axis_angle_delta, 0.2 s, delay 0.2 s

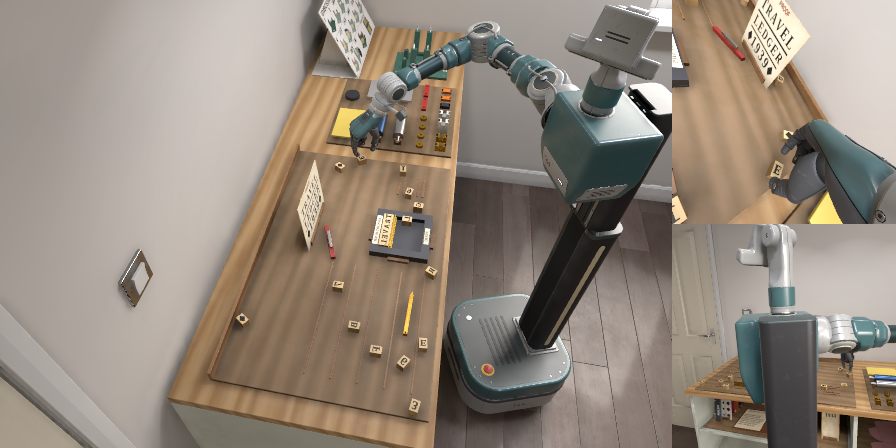R 506 -379 934, -7 -2 -100, 97 24 -7, 23, tips 15 21 125, 15 73 126, 7 43 74, -10 41 66, -22 39 59. Base. Camera 761 868 2030, -8 -65 -75, -99 15 -2

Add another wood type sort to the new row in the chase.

position: 0.6 -1.9 -1.4; rotation: 0.27 -0.80 0.53 4.5; gripper: 2.3; thumb: 0.0 0.0 0.0; middle: 0.0 0.0 0.0; ring: 0.0 0.0 0.0; little: 0.0 0.0 0.0
base: 0.0 0.0 0.0
